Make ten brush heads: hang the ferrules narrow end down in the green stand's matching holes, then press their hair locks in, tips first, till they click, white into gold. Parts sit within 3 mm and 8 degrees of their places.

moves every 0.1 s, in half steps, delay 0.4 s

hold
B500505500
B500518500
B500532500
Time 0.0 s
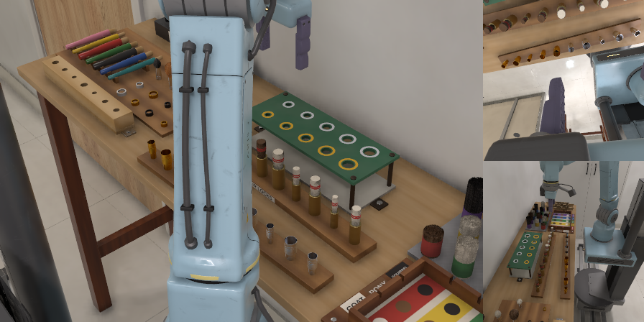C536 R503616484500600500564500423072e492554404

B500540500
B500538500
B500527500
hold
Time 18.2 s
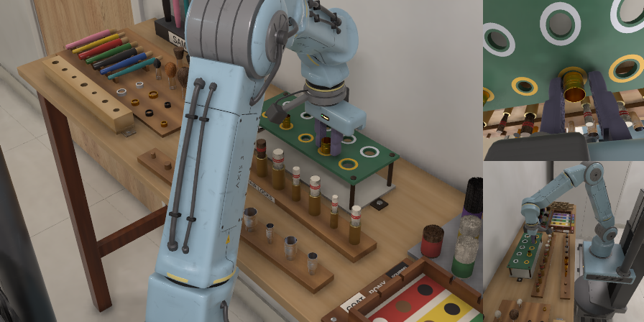C536 R526669494500600500563500423024e495581429

R472428504
R446426504498500500494
R419450503
R400482505500500500500
R392508505
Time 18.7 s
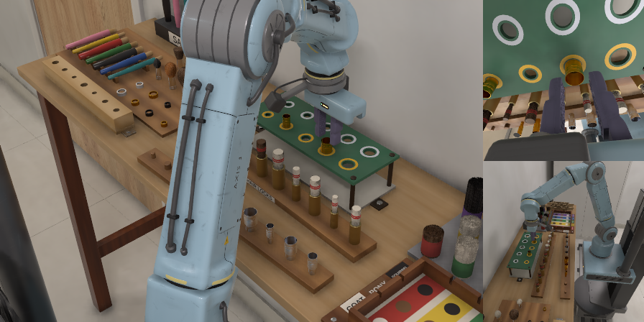C536 R524659495500600500563501423024e493579425

R394522506
R393532508
R396538506
R396544504
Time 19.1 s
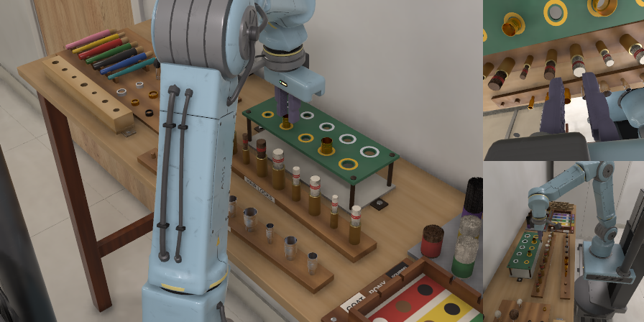C536 R504653495500600500563500423018e485576421

R402546506
R410546506
R425542503
R444536501
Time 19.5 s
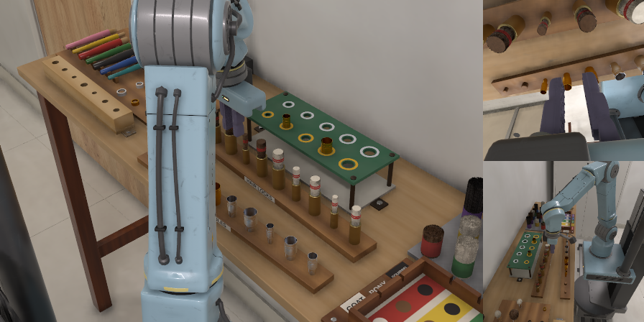C536 R481661496500600500563500423018e480576422

R465526502
R485514503
hold
hold
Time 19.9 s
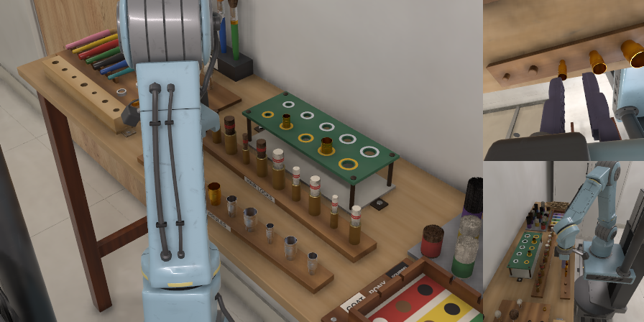C536 R465671496500600500563500423018e475578427

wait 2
R500514500
R500530498
R500536498
R503532497
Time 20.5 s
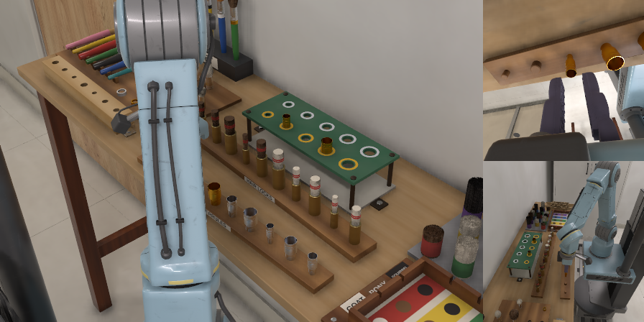C536 R463672496500600500563500423018e475578429

R502520499
hold
R500502500
R500500500500500500490
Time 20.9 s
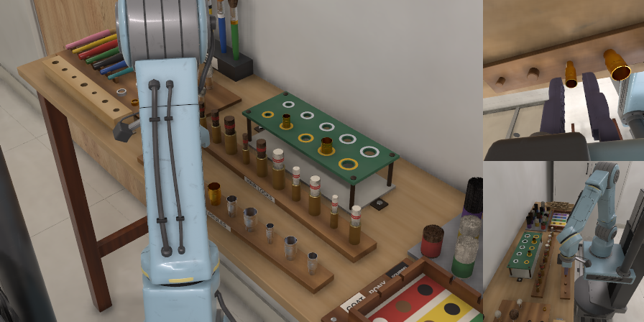C536 R463678496500600500563500423018e475580432

hold
hold
R500500500500500500496
hold
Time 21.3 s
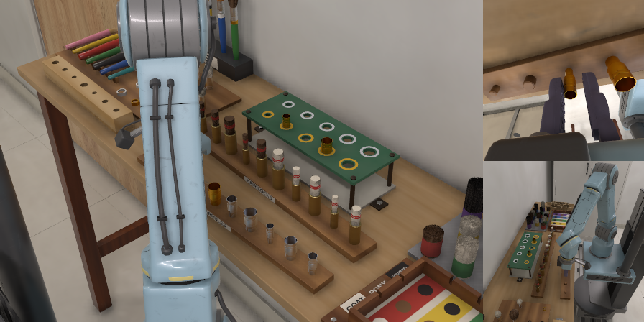C536 R463680496500600500563500423018e475580432

R500500500500500500496
R500500500500500500504
hold
hold
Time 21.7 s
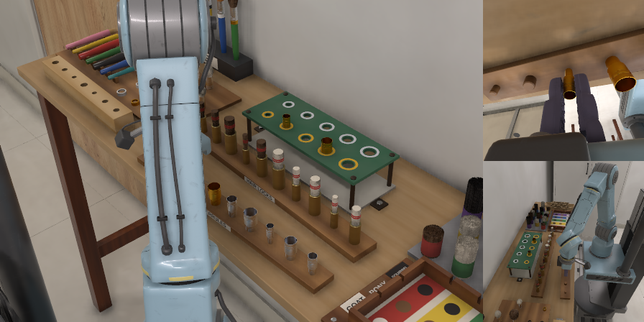C536 R463680496500600500563500423011e475580432

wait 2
R500478500
R504452501
R522432513
R543426529
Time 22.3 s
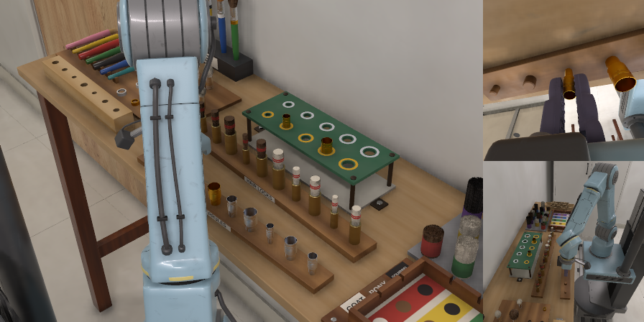C536 R463680496500600500563500423011e475580432

R562434541
R573448548
R580466554
R581478556
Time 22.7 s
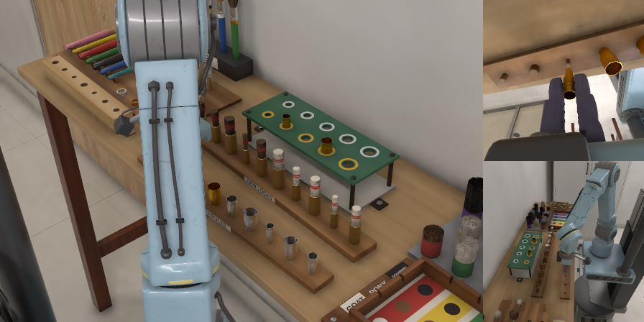C536 R467667499500600500563500423011e476578428

R583486557
R581498556
R576512553
R562524543
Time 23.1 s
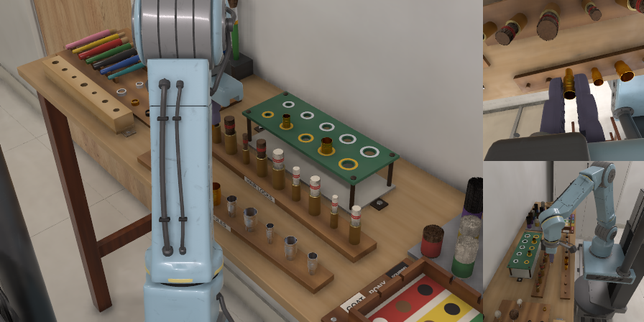C536 R481659509500600500563500423011e482581434

R541528526
R522528513
R505516503
hold
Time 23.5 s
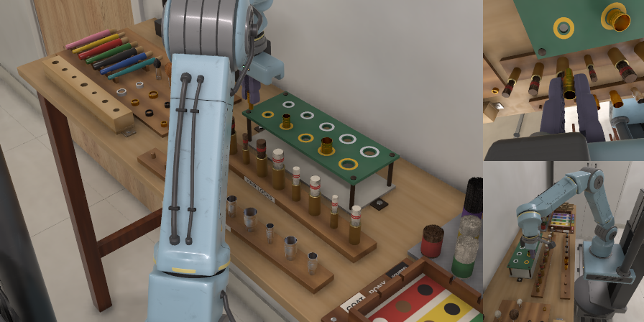C536 R499660522500600499563500423011e489588444

hold
R500500500
hold
R500502500
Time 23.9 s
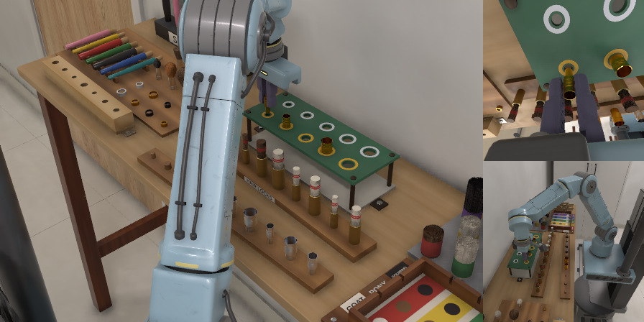C536 R502664524500600500563500423011e490590447

R500504500
R500508500
R500510500
R500512500
R500512500
R500512500
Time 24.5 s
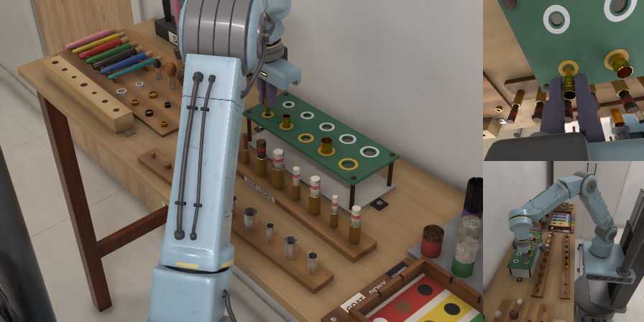C536 R502664524500600500563500423011e490590447

R500512500
R500508500
R500504500
hold
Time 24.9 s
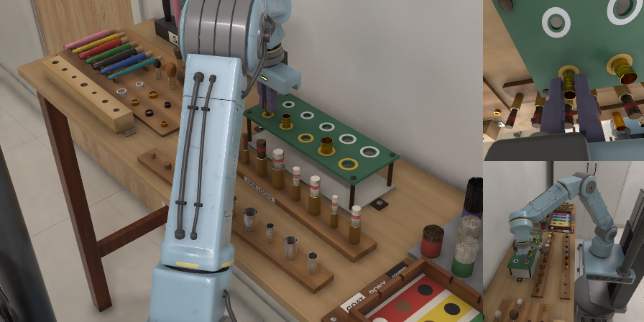C536 R502667524500600500563500423011e490591448

hold
R500500500500500500510
R500500500500500500506
hold
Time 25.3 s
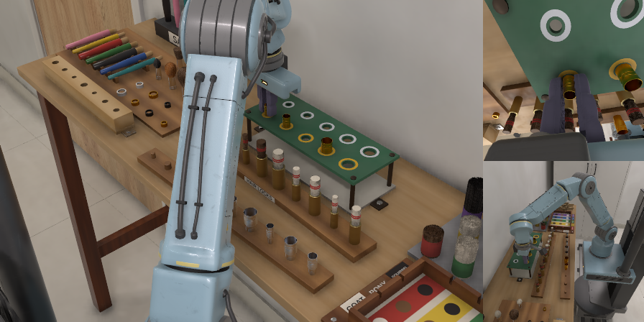C536 R502669524500600500563500423011e490591448

hold
hold
hold
R500476502
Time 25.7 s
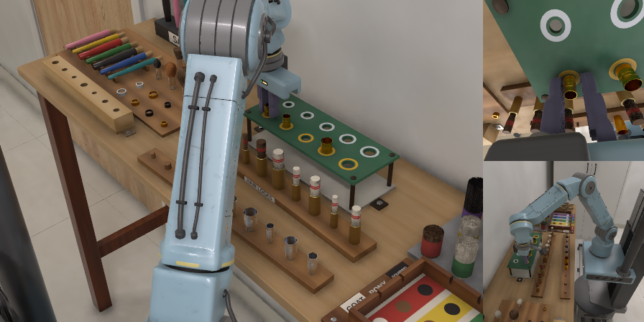C536 R502669524500600500563500423017e490591448

R498452501
R485436486
R470438468500500500506
R451466447
R438504434
R431526428
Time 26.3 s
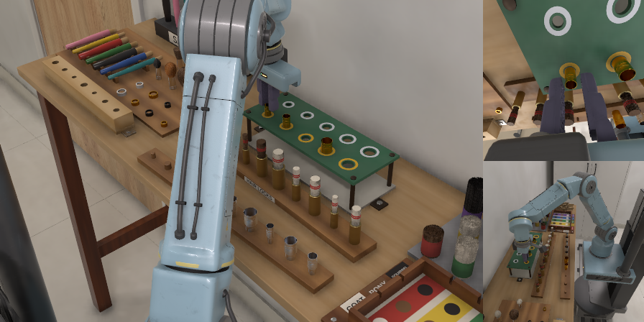C536 R501662524500600500563500423017e489588445

R431532428
R433540429
R436542431
R443540437
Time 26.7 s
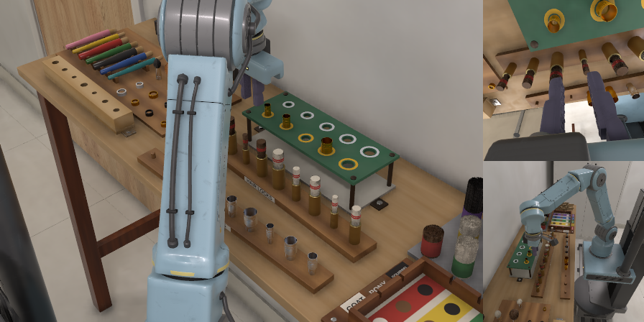C536 R491657511500600500563500423023e483581433

R451538447
R464532463
R477524476
R490512489
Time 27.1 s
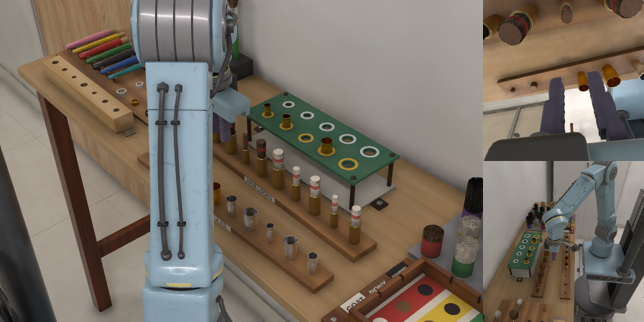C536 R475667494500600500563500422023e478576423

R497504497
hold
hold
R500514500
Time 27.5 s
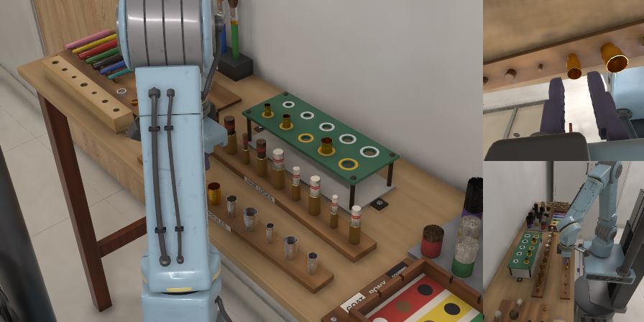C536 R470672488500600500563500423023e477575421

R502530499
R502536499
R502532499
R500520498
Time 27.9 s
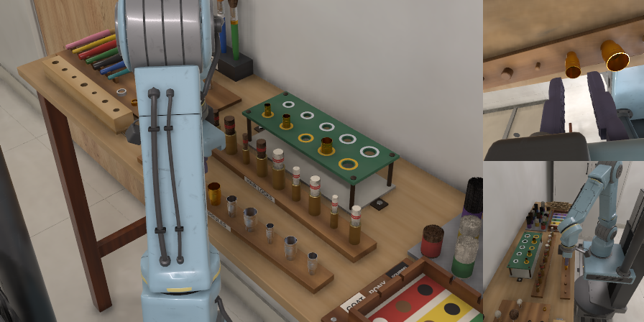C536 R470673488500600500563500423023e477576422

R500508498
hold
hold
R500498500500500500488
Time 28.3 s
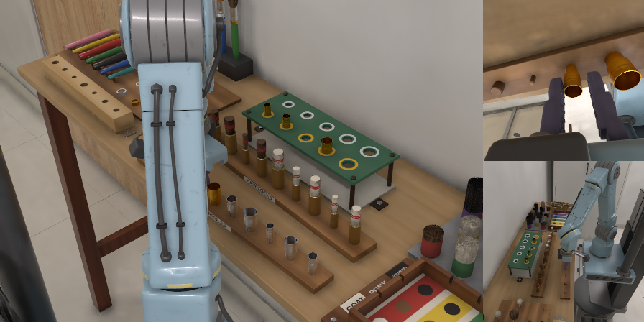C536 R470680488500600500563500422023e477577426

hold
hold
hold
hold
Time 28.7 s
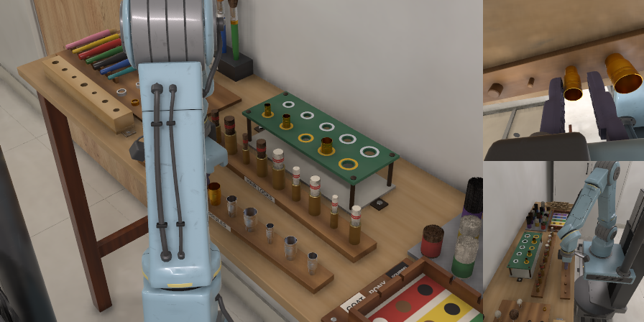C536 R470680488500600500563500422021e477577426

R500500500500500500494
hold
hold
R500478500
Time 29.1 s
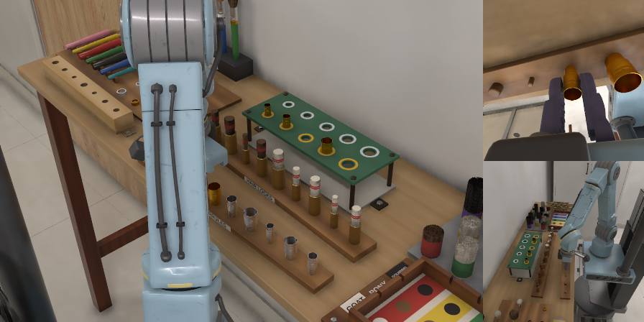C536 R470680488500600500563500423016e477577425

R506452501
R523430507
R544424514
R569434522
R584456526
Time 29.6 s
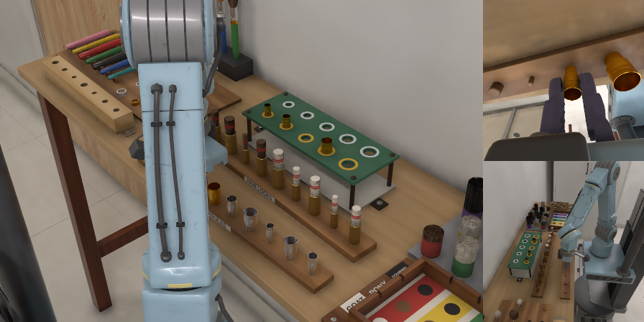C536 R470677488500600500563500423016e477576423

R595474531
R600486530
R601496532
R597504531
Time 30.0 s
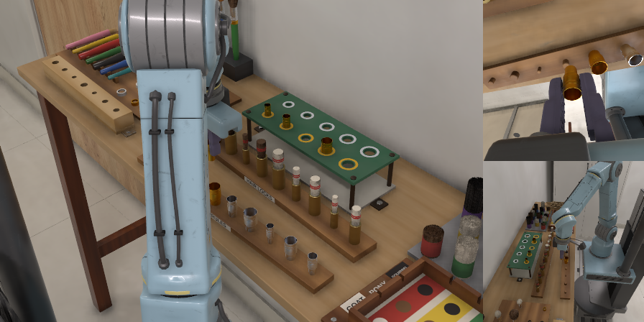C536 R481662492500600500563500423016e480575419

R588510527e528520539
R578516525
R553518519
R535518510
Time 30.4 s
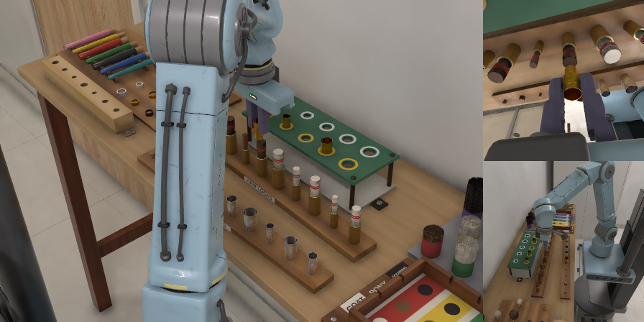C536 R503660499500600500563500423016e488578427

R516512504
hold
hold
hold
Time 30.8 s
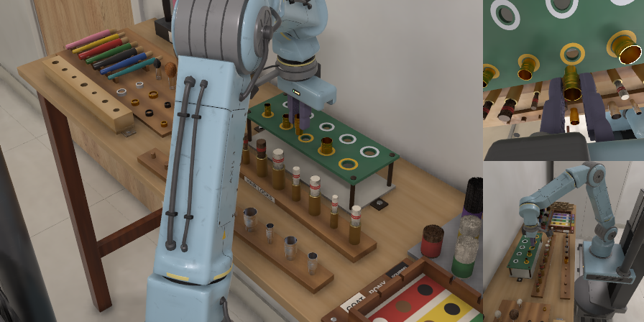C536 R517663504500600500563500423016e492582433

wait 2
R500502500
R498504500
R498508500
R500510500
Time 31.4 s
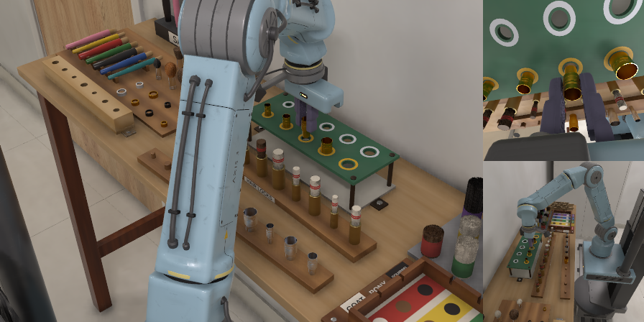C536 R518664504500600500563500423016e493582433

R500512500
R500512500
R500512500
R500512500
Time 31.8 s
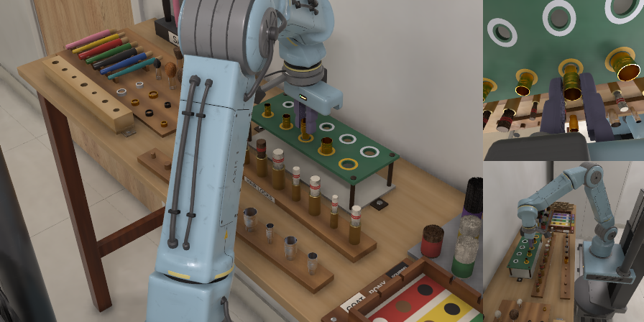C536 R518666504500600500563500423016e493582434

R500508500
R500504500
hold
hold
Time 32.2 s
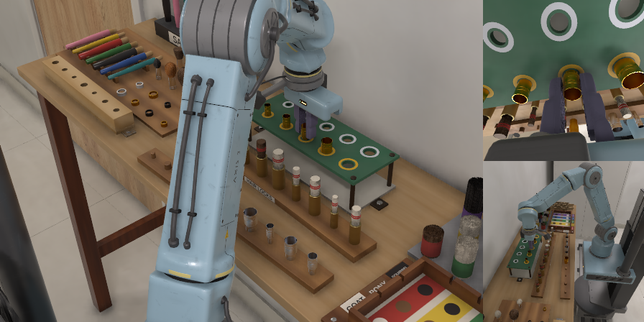C536 R518668504500600500563500423016e493583435

R500500500500500500510
R500500500500500500506
hold
hold
hold
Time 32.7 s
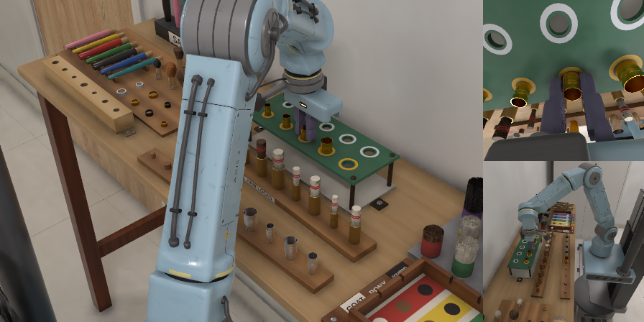C536 R518669504500600500563500423016e493583435

hold
R500476502
R496452501
R481436492
R463440481500500500506
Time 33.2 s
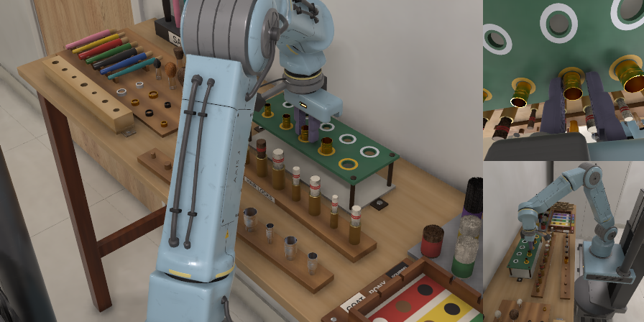C536 R518669504500600500563500423022e493583435

R438468467
R420502454
R415524451
R415534451
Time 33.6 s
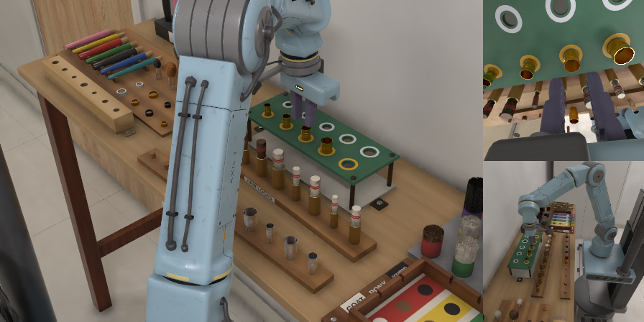C536 R512656501500600500563500422025e490580429

R415540453
R418542456
R426542458
R436538464
